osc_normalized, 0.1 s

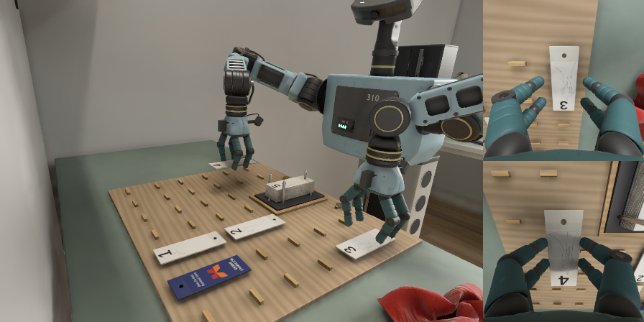R 419 -177 93, 1 -1 -100, -2 100 -1, 44, tips 19 -30 131, 19 31 131, -19 30 131, -19 -30 131. L 332 215 59, 0 0 -100, -1 100 0, 55, tips 19 35 131, 19 -36 131, -19 -35 131, -19 36 131. Base. Camera 837 515 357, -51 -80 -31, -85 53 3

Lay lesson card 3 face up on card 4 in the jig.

[-0.085, 0.118, 0.029, 0.000, 0.000, 0.000, 0.47, 0.000, 0.000, 0.000, 0.000, 0.000, 0.000, 0.000, 0.000, 0.000, 0.000, 0.000, 0.000, 0.000, 0.000, 0.000, 0.000, 0.000, 0.000, 0.01, 0.000, 0.000, 0.000, 0.000, 0.000, 0.000, 0.000, 0.000, 0.000, 0.000, 0.000, 0.000, 0.000, 0.000, 0.000]
